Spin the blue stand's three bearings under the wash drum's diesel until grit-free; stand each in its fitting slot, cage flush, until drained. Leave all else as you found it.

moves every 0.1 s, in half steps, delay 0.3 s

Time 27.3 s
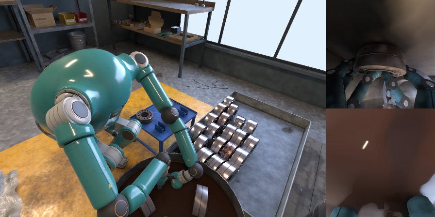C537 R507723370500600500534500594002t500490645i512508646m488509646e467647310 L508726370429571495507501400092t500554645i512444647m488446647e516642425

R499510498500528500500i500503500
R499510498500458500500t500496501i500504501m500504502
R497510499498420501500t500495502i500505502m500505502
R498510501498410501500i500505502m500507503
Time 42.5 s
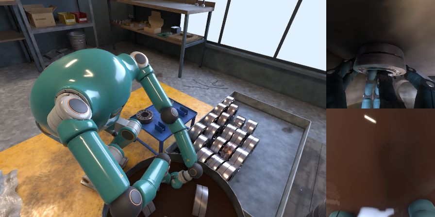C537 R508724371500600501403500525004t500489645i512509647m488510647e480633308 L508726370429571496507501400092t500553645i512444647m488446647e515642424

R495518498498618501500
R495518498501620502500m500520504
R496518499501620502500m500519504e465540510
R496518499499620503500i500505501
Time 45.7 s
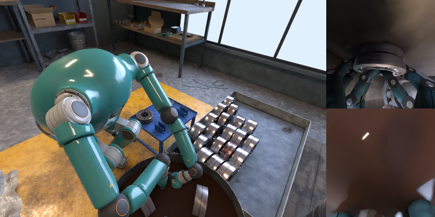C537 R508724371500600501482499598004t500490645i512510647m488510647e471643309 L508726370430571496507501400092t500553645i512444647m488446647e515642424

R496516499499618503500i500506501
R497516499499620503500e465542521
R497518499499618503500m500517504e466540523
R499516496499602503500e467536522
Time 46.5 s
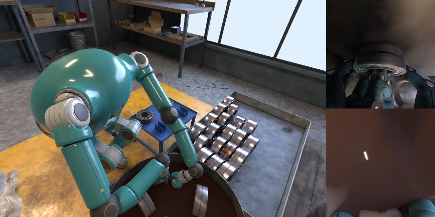C537 R507724371500600501583499556004t500489645i512510646m488510647e461654313 L508726371430571496507501400092t500554645i512444647m488446647e515642424

R497516499498378501500
R497516499498378501500i500507503m500518505
R496516499496378501500
R496516499496378501500i500508503
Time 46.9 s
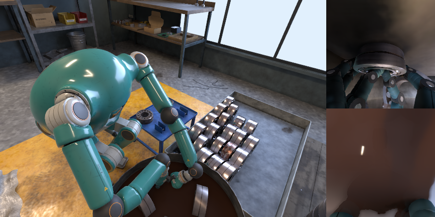C537 R508724371501600501514499599004t500489645i512509646m488509647e468645309 L508726370430571495507501400092t500553645i512444647m488446647e515642424

R496516499496378501500
R495516498496378501500
R494516496498378501500t500488504m500519504e536466506
R494516496498394501500i500508503
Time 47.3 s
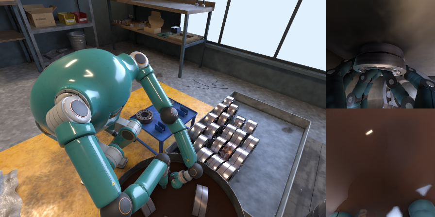C537 R508724371501600501440499580004t500489645i512509646m488509647e476638308 L508726370429571496507501400092t500553645i512444647m488446647e515642424

R494516496498476501500
R494516496498566501500
R494516496498608501500
R494516496498618501500
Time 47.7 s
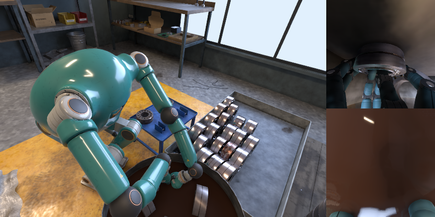C537 R508724371500600501402500517004t500489645i512510646m488510647e481632309 L508726370429571495507501400092t500553645i512444647m488446647e515642424

R495516498498620501500
R495518498500620500500e465540508
R496518499500618500500m500517504
R496516499501618502500
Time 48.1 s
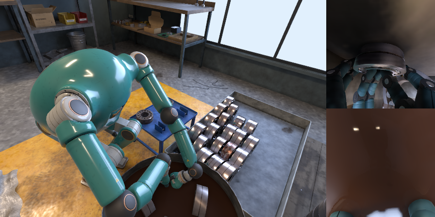C537 R508724371500600501443499582004t500490645i512511647m488511647e474640309 L508726370429571496507501400092t500553645i512444647m488446647e515642424

R496516499501620502500
R497516499499618503500
R497516499499618503500i500506502
R499516496498604501500m500516505e469536519
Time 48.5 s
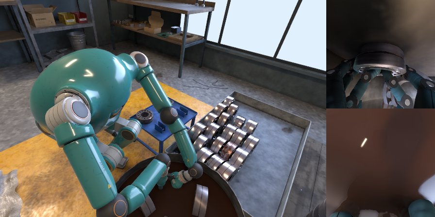C537 R508724371500600501528499596004t500490645i512510647m488511647e466648310 L508727371430571496507501400092t500553645i512444647m488446647e515642424

R499516496498520501500e495506504 Le501498497
R499516496498432501500t500486504e522478490 Le498496494
R499516496498390501500e535466484 Le502496499
R497518499499380503500i500506501e538466487 Le505498502
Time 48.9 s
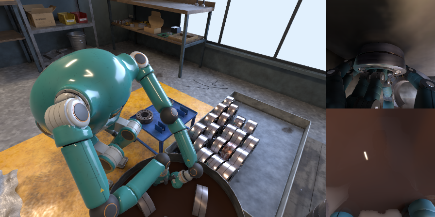C537 R507724371501600501586499551004t500490645i512510647m488510647e461653313 L508726371430571496507501400092t500553645i512444647m488446647e515642423

R497516499499378503500m500517504e537466489 Le505498502
R497518499498378501500e536468494 Le507498502
R497518499498378501500t500488503i500507502e537468497 Le507498502
R495516498496378501500 Le507500502
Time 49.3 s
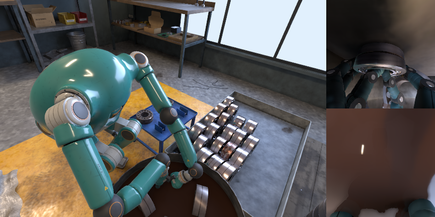C537 R508724371501600501525499597004t500489646i512509646m488509647e468645309 L508726370430571496507501400092t500553645i512444647m488446647e514642423

R495516498496378501500i500508503
R495516498496378501500m500518504
R495516498496378501500
R494518496496394501500
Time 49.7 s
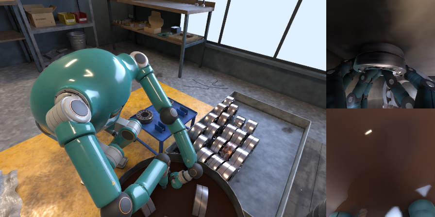C537 R508724371501600501440500580004t500489645i512509646m488509647e476637308 L508726370429571496507501400092t500553645i512444647m488446647e514642423

R494518496498476501500t500488503
R494516494498566501500
R494516496498610501500
R494516496498618501500e469540502
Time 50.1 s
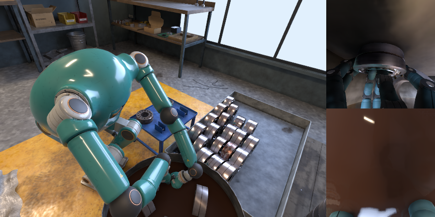C537 R508724371500600501401500517004t500489645i512510646m488510647e481632309 L508726370429571496507501400092t500553645i512444647m488446647e515642424

R495516498500618500500e467538503
R495516498500618500500t500488504e464542506
R495516498501620502500i500507502e462544511
R496516499501620502500e462544513
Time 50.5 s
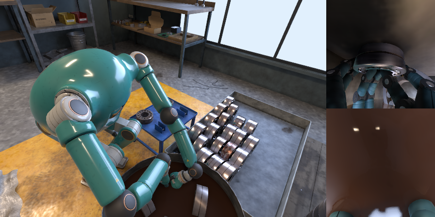C537 R508724371500600501443499582004t500490645i512510647m488510647e474639308 L508726370429571496507501400092t500553645i512444647m488446647e515642424

R496516499499620503500e462544518
R496516499499618503500e463544521
R497516499499618503500m500516504e462544524
R499516498498604501500e466538523
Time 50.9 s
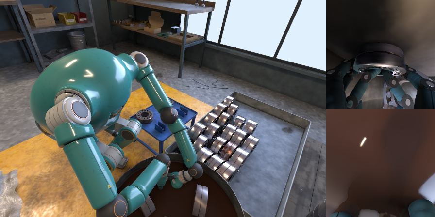C537 R508724371500600501539499592004t500490645i512510647m488510647e466648310 L508726371430571496507501400092t500553645i512444647m488446647e515642424

R499516496498520501500
R499516496498430501500i500506502
R499516496498390501500
R497516499498380501500
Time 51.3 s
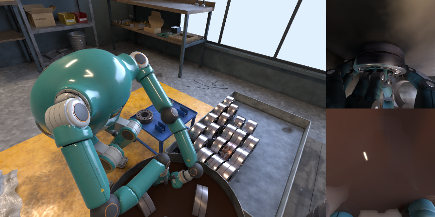C537 R507724371501600501586499551004t500490645i512510647m488510647e461653313 L508726371430571496507501400092t500553645i512444647m488446647e515642424

R497516499499378503500
R496516499499378503500e540462494
R496516499498378501500
R496516499498378501500t500488504
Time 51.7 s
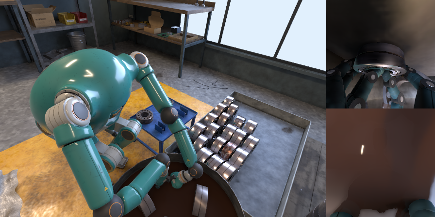C537 R508724370501600501525499597004t500489645i512510647m488510647e468646309 L508726370430571496507501400092t500553645i512444647m488446647e515642424

R496516499496378501500
R495516498496378501500
R493516498498378501500
R492516496498394501500
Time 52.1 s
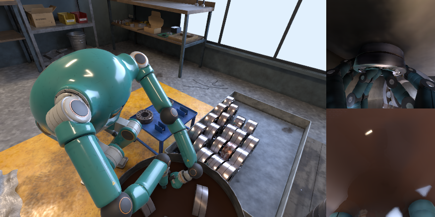C537 R508724371500600501431500572004t500489645i512510647m488510647e476637308 L508726370429571496507501400092t500553645i512444647m488446647e515642424

R492516496498478501500e508496504
R494516496498566501500
R494516496498608501500m500516505
R494516496500618500500i500506502
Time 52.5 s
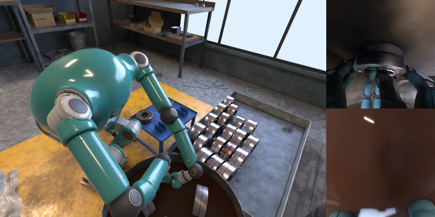C537 R508724371500600501403500523004t500489645i512510647m488510647e481632309 L507726370429571496507501400092t500553645i512444647m488446647e515642424

R495518498500620500500
R495518498501612502500
R495518498499570503500
Rm500515504
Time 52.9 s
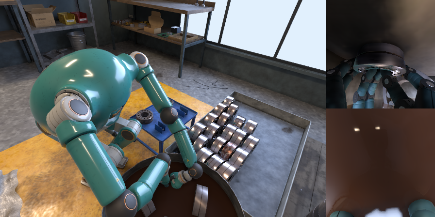C537 R508724371501600501443499582004t500489645i512510647m488510647e474640308 L508726370429571496507501400092t500553645i512444647m488446647e515642424

R496516499498504501500
hold
hold
R496518499499548503500e490516508
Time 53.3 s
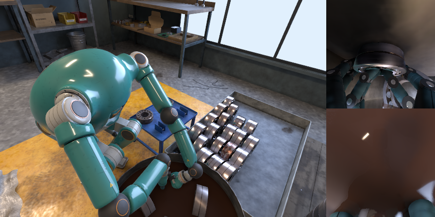C537 R508724371501600501482499598004t500489645i512510647m488510647e471643309 L508726370430571496507501400092t500553645i512444647m488446647e515642424

R496518499499598503500
R496516499501616502500t500488503m500515503
R497516499501618502500
R497516499499618503500i500505501
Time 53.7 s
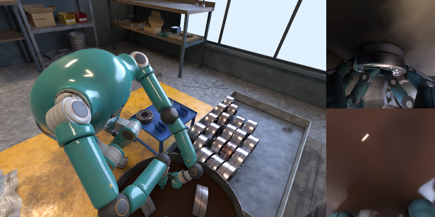C537 R508724371500600501518499598004t500489646i512510647m488510647e468646309 L508726371430571496507501400092t500553645i512444647m488446647e515642424

R499516496499602503500
R499516496498520501500e496506506
R499516496498432501500
R499516496498390501500
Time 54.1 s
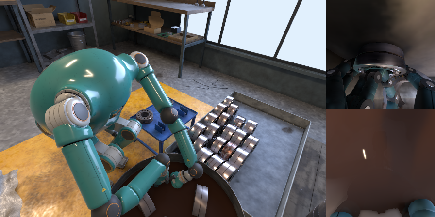C537 R507724371500600501581499559004t500489645i512510647m488510646e460654313 L508726371430571496507501400092t500553645i512444647m488446647e515642424

R497516499498380501500
R497516499498378501500m500516505
R497516499498378501500i500506502
R496516499496378501500e542464498
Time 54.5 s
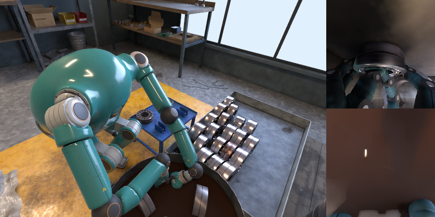C537 R508724371501600501546499589003t500489645i512509646m488509646e466647310 L508726370430571496507501400092t500553645i512444647m488446647e515642424

R496516499496378501500
R495516498496378501500i500507503
R495516498498378501500t500489504
R494516496496378501500
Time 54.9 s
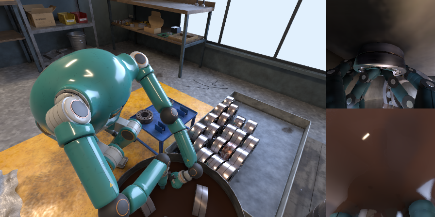C537 R508724371501600501449499586003t500489645i512509646m488509646e475639308 L508726370429571496507501400092t500553645i512444647m488446647e515642424

R494516496496394501500m500517505
R494516494498478501500
R494516494498566501500
R494518496498608501500e471536502
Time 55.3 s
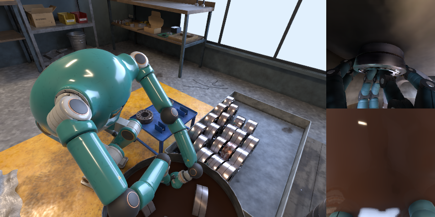C537 R508724371500600501402500519004t500489646i512510646m488509647e481632309 L508726370429571496507501400092t500553645i512444647m488446647e515642424

R495518498498618501500
R495516498498620501500
R495516498501610502500
R495518498501568502500
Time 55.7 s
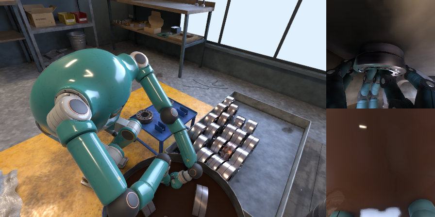C537 R508724371500600501426499567004t500489646i512510647m488510647e476637308 L508726370429571496507501400092t500553645i512444647m488446647e515642424

R496516499498526501500
R496516499t500488503
hold
R496516499499506503500
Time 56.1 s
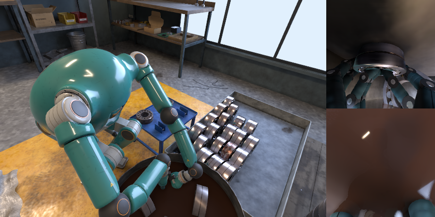C537 R508724370500600501481499598004t500490646i512510647m488510647e471642309 L508726370430571496507501400092t500553645i512444647m488446647e515642424

R496516499499548503500
R496518499501592502500m500515504
R496516499501614502500e467538516
R497516499499618503500i500506502
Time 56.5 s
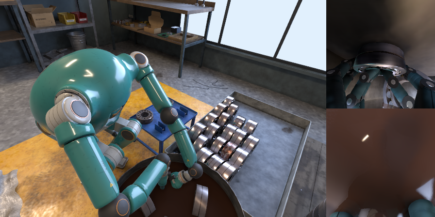C537 R508724371500600501497499600004t500489645i512510647m488510647e470644309 L508726370430571496507501400092t500553645i512444647m488446647e515642424

R497516499499620503500
R497516497499604503500
R499516496498520501500i500505501
R499516496498430501500m500515503
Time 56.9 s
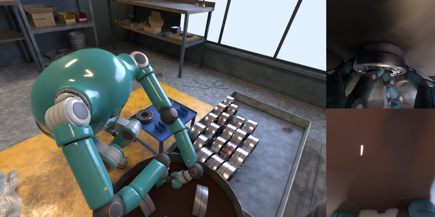C537 R507724371501600501575499566004t500490645i512510647m488510647e462652312 L508726371430571496507501400092t500553645i512444647m488446647e515642424

R499516498498388501500
R497516499498380501500e542462487
R497516499498378501500e543462489
R497516499498378501500e539466495
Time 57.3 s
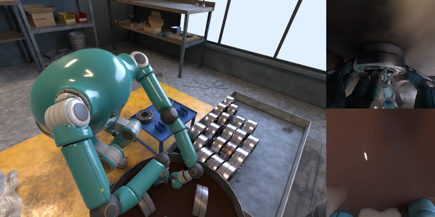C537 R508724371501600501564499577004t500489645i512510646m488509647e464650311 L508726370430571496507501400092t500553645i512444647m488446647e515642424

R496516499496378501500m500517504e535468498
R495516498496378501500i500507503e537468502
R495516498498378501500m500517505
R495516498498378501500t500490504
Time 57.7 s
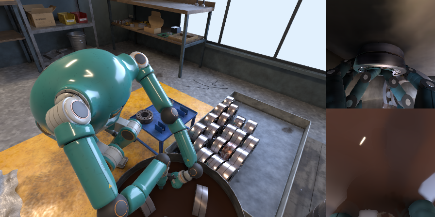C537 R508724371501600501480499598004t500489645i512509646m488509646e473641308 L508726370429571496507501400092t500553645i512444647m488446647e515642424

R494516496496378501500
R494516496496394501500m500518505
R492516494498478501500t500490503
R492516494498566501500
